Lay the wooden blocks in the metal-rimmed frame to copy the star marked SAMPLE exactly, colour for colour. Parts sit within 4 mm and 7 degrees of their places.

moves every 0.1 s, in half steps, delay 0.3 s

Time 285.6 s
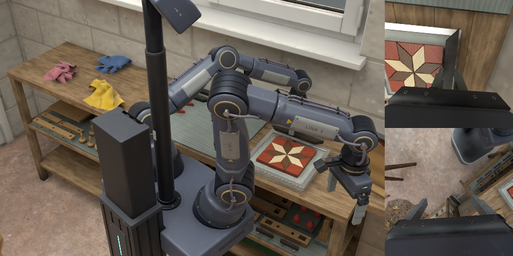C536 R590718458499600500472500596110e515637469 L593775612499600500558500581025e520687603

L498500500
hold
hold
hold
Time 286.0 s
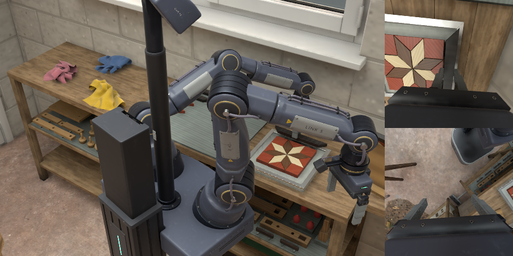C536 R590718458499600500472500596110e515637469 L595777610500600500558500581025e522689601

hold
hold
L496498502
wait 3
L498502498
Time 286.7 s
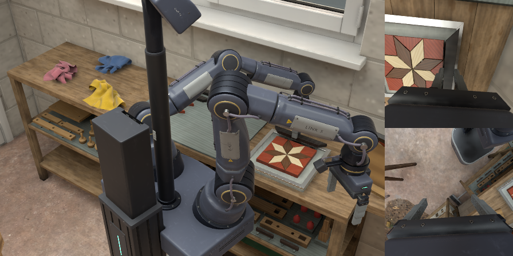C536 R590718458499600500472500596110e515637469 L595777610500600500558500581025e522689601

L500508498
L498512498
L498512498
L494508498
L494504496
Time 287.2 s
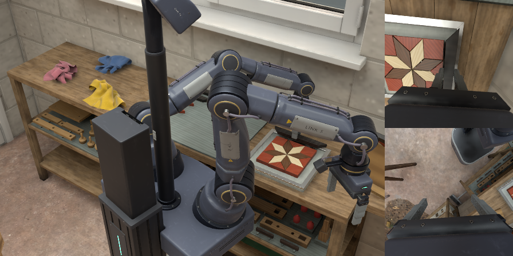C536 R590718458499600500472500596110e515637469 L595778610500600500558500581025e522690601

L494500496
hold
L496502498
L496504498
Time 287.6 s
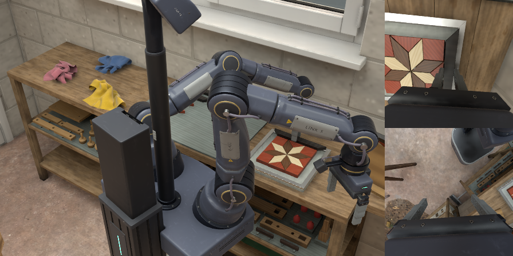C536 R590718458499600500472500596110e515637469 L594780610500600500558500581025e523691602

L496506500
L498504500500500500510
L498500500500500500504
L498498500
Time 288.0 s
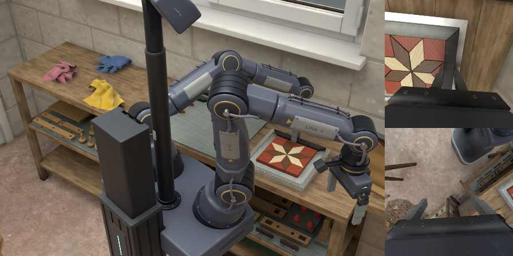C536 R590718458499600500472500596110e515637469 L594781609500600500558500581025e523690601

hold
hold
hold
hold
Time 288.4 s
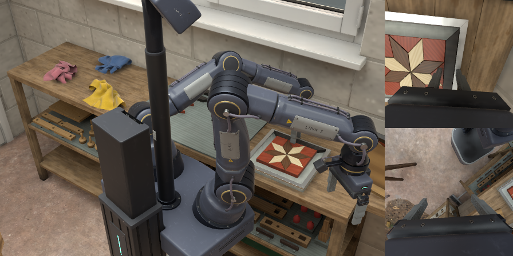C536 R590718458499600500472500596110e515637469 L594782609500600500558500581034e523691601

hold
L498494500
L496490500
L492480504
L483472513500500500508
L462468534
L438468555
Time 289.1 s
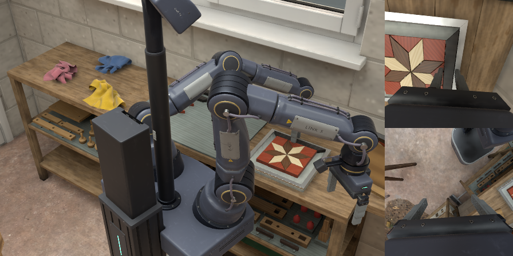C536 R590718458499600500472500596110e515637469 L594781609500600500558500581029e523690601

L413476576
L398486590
L390494597
L390498597
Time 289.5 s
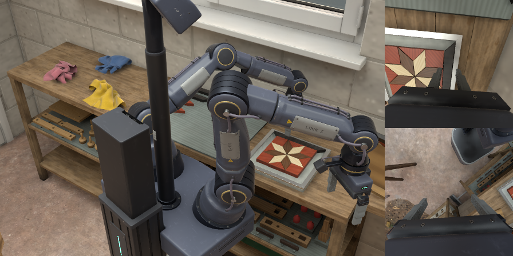C536 R590718458499600500472500596110e515637469 L587775615500600500558500581037e516683606

L388498597
L388498597
L390498595
L392498595500500500500
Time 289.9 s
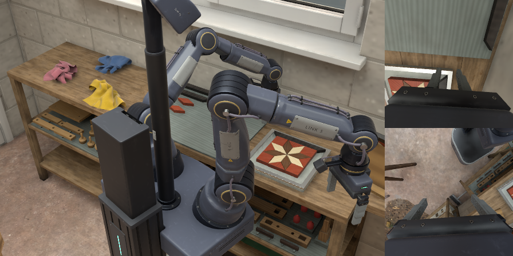C536 R590718458499600500472500596110e515637469 L566774635500600500558500581037e500675617

L392498595
L390500597
L390500597
L390498597
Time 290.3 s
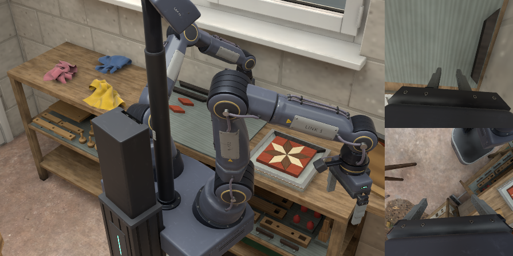C536 R590718458499600500472500596110e515637469 L543773655500600500558500581037e484672625

L390498597
L392498595
L392500595
L396502592
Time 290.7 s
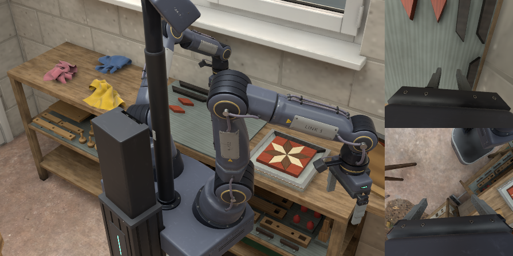C536 R590717458499600500472500596110e515637469 L520773676500600500558500581037e470673631

L406508582
L425512567
L452514542
L475512519
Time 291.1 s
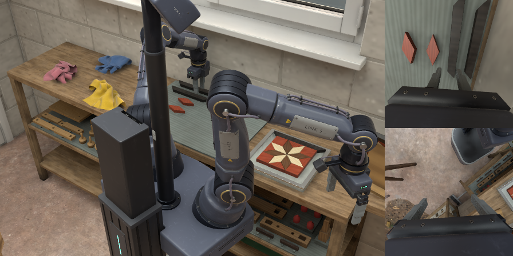C536 R590717458499600500472500596110e515637469 L497774695500600500558500581037e460680636

L490506506
L498502502
L500500500
hold
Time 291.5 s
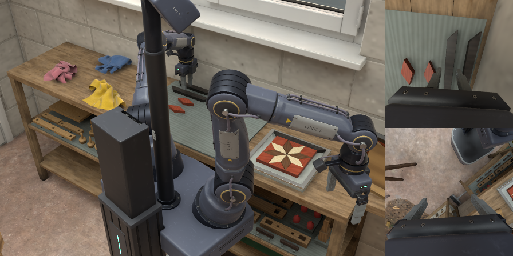C536 R590717459499600500472500596110e515637469 L486777705500600499558500581037e457687640

hold
hold
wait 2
L502498496
hold
